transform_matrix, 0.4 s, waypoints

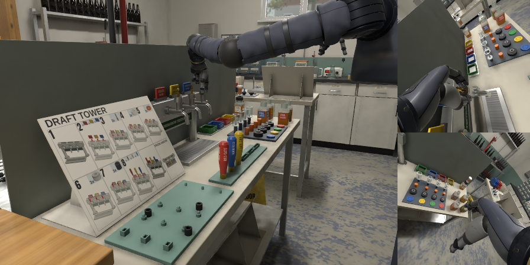R 419 -379 1227, 0 0 -100, 100 0 0, 96, tips 15 -12 123, 21 106 124, 4 106 125, -13 107 122, -28 104 102. L 697 190 1069, 0 0 -100, -65 76 0, 24, tips 15 -26 124, 24 -64 125, 6 -65 125, -10 -41 57, -22 -41 52. Base. Camera -282 1060 1233, 73 -63 -26, -65 -76 0
right matrix: 0.000 1.000 0.000 0.419 1.000 0.000 0.000 -0.379 0.000 0.000 -1.000 1.227; gripper: 0.096; thumb: 0.015 -0.012 0.123; index: 0.021 0.106 0.124; middle: 0.004 0.106 0.125; ring: -0.013 0.107 0.122; little: -0.028 0.104 0.102
left matrix: -0.759 -0.651 0.003 0.697 -0.651 0.759 -0.001 0.190 -0.002 -0.003 -1.000 1.069; gripper: 0.024; thumb: 0.015 -0.026 0.124; index: 0.024 -0.064 0.125; middle: 0.006 -0.065 0.125; ring: -0.010 -0.041 0.057; little: -0.022 -0.041 0.052
base: 0.000 0.000 0.000

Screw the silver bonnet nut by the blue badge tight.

right matrix: 0.000 1.000 -0.001 0.420 1.000 0.000 0.000 -0.380 0.000 -0.001 -1.000 1.226
left matrix: -0.707 -0.707 0.004 0.698 -0.707 0.707 -0.002 0.189 -0.001 -0.004 -1.000 1.069; gripper: 0.030; thumb: 0.015 -0.023 0.125; index: 0.024 -0.068 0.125; middle: 0.006 -0.069 0.125; ring: -0.010 -0.040 0.058; little: -0.022 -0.040 0.052
